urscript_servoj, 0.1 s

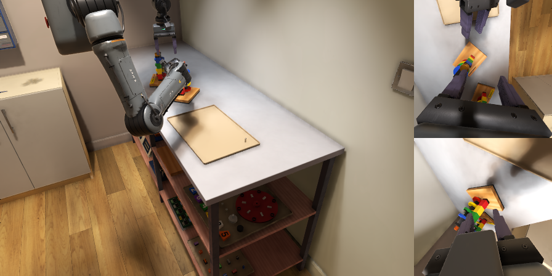R joints 6 22 -42 115 -39 -44 155, 377 61 127, 36 65 -67, -73 -25 -64, 45. L joints 114 38 -118 132 -68 5 -106, 353 171 262, 0 -1 -100, -96 28 0, 70. Torso joints 729. Base. Camera -45 -1137 686, 34 75 -57, 90 -43 -3
servoj([0.1067, 0.3879, -0.7367, 2.0040, -0.6855, -0.7761, 2.7084]) # right
rq_move(133) # right
servoj([1.9843, 0.6699, -2.0681, 2.3022, -1.1816, 0.0866, -1.8566]) # left
rq_move(64) # left
set_torso([0.729])
set_base([0.000, 0.000, 0.0000])

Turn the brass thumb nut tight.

halt
